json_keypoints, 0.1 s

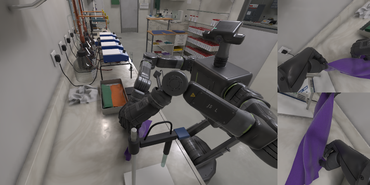R 582 107 15, 0 0 -100, 82 57 0, 15, tips 15 31 124, 21 61 125, 4 61 125, -12 60 122, -27 61 109. L 595 253 167, 3 0 -100, -100 8 -3, 0, tips 16 -40 126, 21 -54 127, 4 -49 126, -13 -48 122, -28 -49 110. Base. Camera 675 561 547, -23 -79 -57, -96 26 2
{"right": {"points": [582.4, 107.5, 135.2, 568.0, 97.4, 15.3, 596.7, 117.5, 15.2], "thumb": [15.1, 31.1, 124.1], "index": [21.3, 61.0, 125.4], "middle": [4.0, 61.3, 125.0], "ring": [-12.5, 59.7, 121.6], "little": [-27.3, 61.4, 109.5]}, "left": {"points": [591.1, 253.0, 286.5, 584.7, 253.4, 166.3, 604.6, 251.7, 166.9], "thumb": [15.7, -40.4, 125.9], "index": [20.8, -53.9, 126.6], "middle": [4.0, -49.0, 126.3], "ring": [-12.9, -47.5, 121.9], "little": [-27.7, -49.0, 109.5]}, "base": [0.0, 0.0, 0.000]}

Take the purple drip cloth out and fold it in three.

{"right": {"points": [580.1, 106.2, 135.0, 568.4, 97.9, 15.0, 591.7, 114.3, 14.9], "thumb": [15.2, 34.1, 124.1], "index": [21.3, 56.0, 125.4], "middle": [4.0, 57.3, 125.0], "ring": [-12.5, 54.7, 121.6], "little": [-27.3, 55.4, 109.5]}, "left": {"points": [591.1, 253.2, 286.6, 584.7, 253.5, 166.4, 604.6, 251.9, 167.0], "thumb": [16.0, -57.5, 120.1], "index": [20.6, -43.1, 122.5], "middle": [4.4, -44.1, 123.6], "little": [-27.6, -49.0, 109.5]}, "base": [-0.1, 0.0, 0.000]}
